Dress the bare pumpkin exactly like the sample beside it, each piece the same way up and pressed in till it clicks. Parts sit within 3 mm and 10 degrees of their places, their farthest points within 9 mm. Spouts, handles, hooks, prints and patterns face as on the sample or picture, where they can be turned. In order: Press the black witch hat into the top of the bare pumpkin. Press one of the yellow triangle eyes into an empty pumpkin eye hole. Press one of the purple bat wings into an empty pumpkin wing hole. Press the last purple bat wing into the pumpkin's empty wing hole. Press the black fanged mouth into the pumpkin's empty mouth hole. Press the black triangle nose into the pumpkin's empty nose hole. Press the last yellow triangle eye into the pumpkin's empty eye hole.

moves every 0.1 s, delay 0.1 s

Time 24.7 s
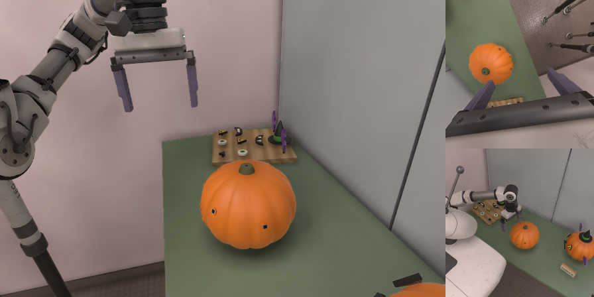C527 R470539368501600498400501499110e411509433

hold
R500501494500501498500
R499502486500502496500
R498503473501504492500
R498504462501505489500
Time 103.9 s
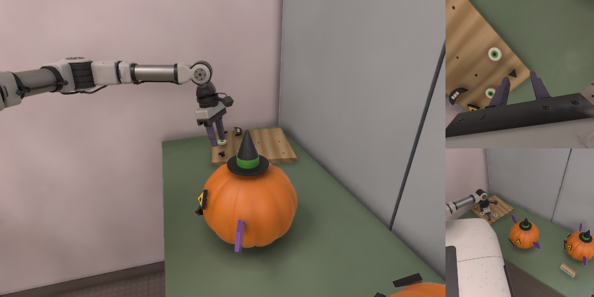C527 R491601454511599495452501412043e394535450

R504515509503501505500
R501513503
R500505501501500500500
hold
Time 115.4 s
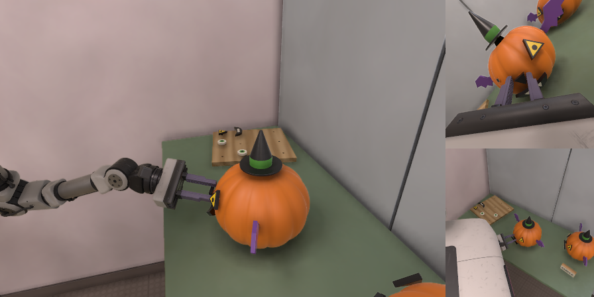C527 R490598377596516479473550417028e345609402

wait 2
R498500500
R497500501500500500472
hold
R499500500
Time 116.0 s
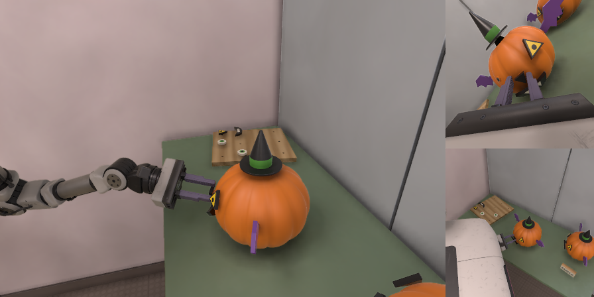C527 R489598377596516479473550417028e344609402

hold
R500500500
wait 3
R502501500
R504502499
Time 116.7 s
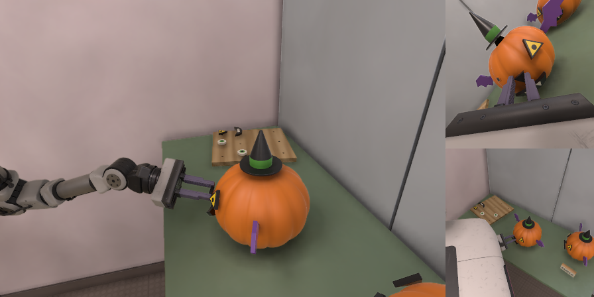C527 R489598377596516479473550417021e344609402

R505503499500500501500
R507504499
R506504499
hold
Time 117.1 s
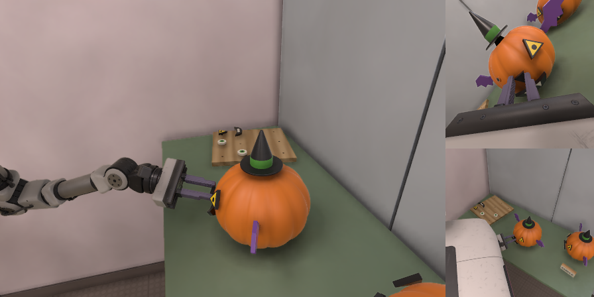C527 R490598377596516479473550417021e345609402

hold
R502502500
R499500500500500500513
R499500501
hold
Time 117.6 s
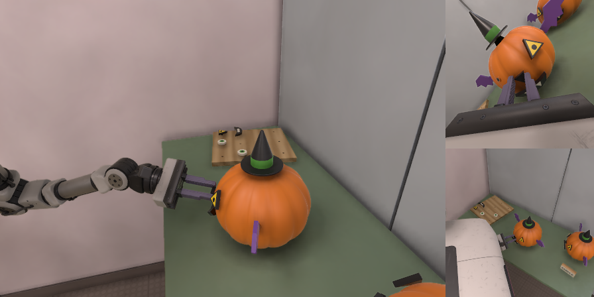C527 R490598377596516478473550417028e345609403

hold
hold
hold
R490498502
R482497506
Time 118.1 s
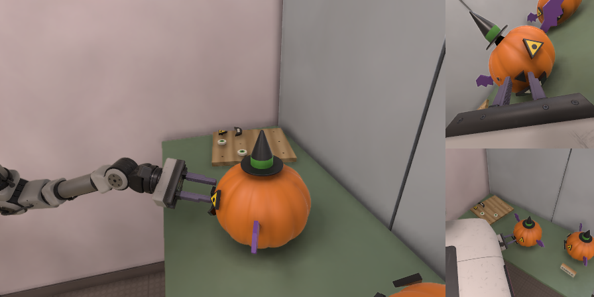C527 R489598377596516479473550417034e345609403

R482498518504501504500
R489500529508503509503
R497502537511504512500
R503503540512505513504
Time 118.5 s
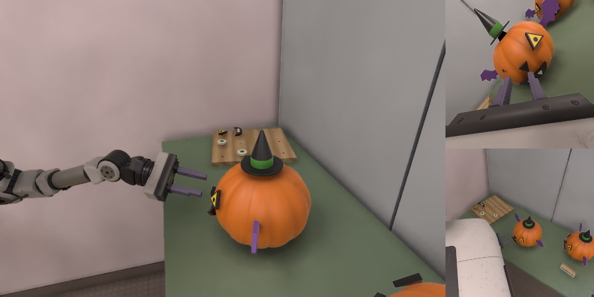C527 R483597384595523478469552420034e339602411

R506503541513505513500
R507503542513504513503
R506504542513504513500
R506504543513504513500
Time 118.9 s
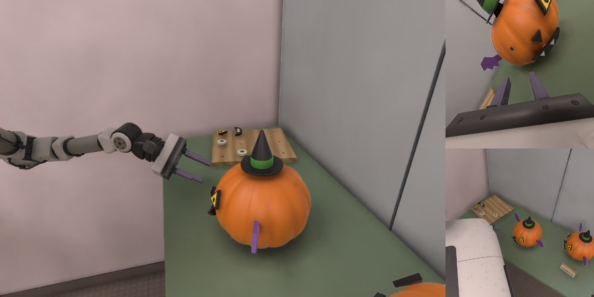C527 R484598401587544478454558432040e344585432

R506503543513504514500
R506503543513504514504
R505503544513504513500
R505503544512504513500e520463515
